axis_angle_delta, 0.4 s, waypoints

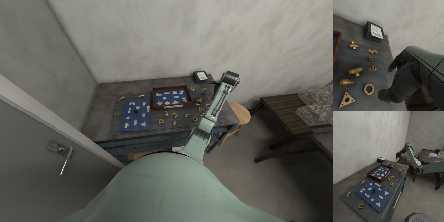R 690 -374 964, 2 0 -100, 90 -44 2, 37, tips 20 17 149, 19 94 150, 8 53 90, -13 48 80. Base. Camera 104 -2 1544, 60 -2 -80, -3 -100 0

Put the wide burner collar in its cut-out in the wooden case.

position: 0.4 0.3 -9.1; rotation: -0.24 -0.40 -0.88 0.8; gripper: 3.7; thumb: 0.0 0.0 0.0; index: 0.0 0.0 0.0; middle: 0.0 0.0 0.0; ring: 0.0 0.0 0.1
base: 0.0 0.0 0.0
